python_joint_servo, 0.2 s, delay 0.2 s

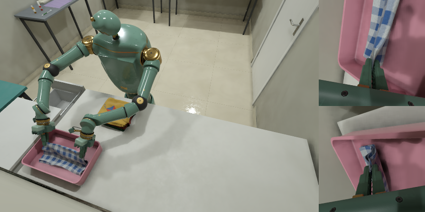R joints 93 29 -95 62 83 -47 -41, 751 -195 79, 62 19 -76, -77 -5 -64, 4. L joints 80 11 -70 62 58 -74 -17, 733 66 82, 64 -9 -76, -77 -4 -64, 4. Torso joints 262. Base. Camera 895 631 964, -57 -26 -78, -37 93 -3
right.servo_j([1.615, 0.507, -1.655, 1.090, 1.449, -0.829, -0.720])
right.gripper.move(0.004)
left.servo_j([1.389, 0.196, -1.216, 1.086, 1.008, -1.285, -0.291])
left.gripper.move(0.004)
torso.move(0.262)
base.move(0.000, 0.000, 0.000)

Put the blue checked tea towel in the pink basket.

right.servo_j([1.612, 0.495, -1.649, 1.067, 1.594, -0.952, -0.756])
right.gripper.move(0.000)
left.servo_j([1.382, 0.184, -1.194, 1.064, 1.139, -1.379, -0.308])
left.gripper.move(0.000)
